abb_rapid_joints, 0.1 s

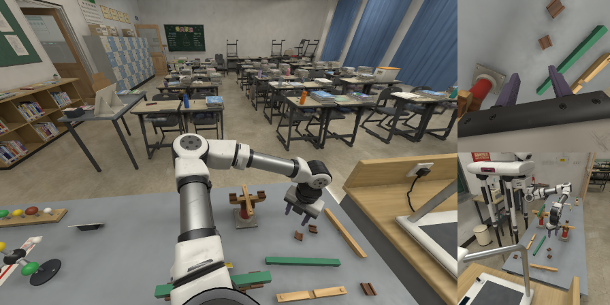R joints -15 104 97 119 80 78 -53, 548 -297 145, 0 1 -100, -75 -66 0, 52. Torso joints 675. Base. Camera 257 -10 682, 80 -9 -59, -11 -99 0
MoveAbsJ [-14.6,104.2,96.6,118.5,80.4,77.9,-53.4], vmax, fine, tool0;
g_MoveTo 52.3;
Set_torso [675.1];
Set_base [0.0,0.0,0.0];

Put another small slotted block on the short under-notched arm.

MoveAbsJ [-8.3,101.4,101.3,115.2,84.2,74.7,-64.0], vmax, fine, tool0;
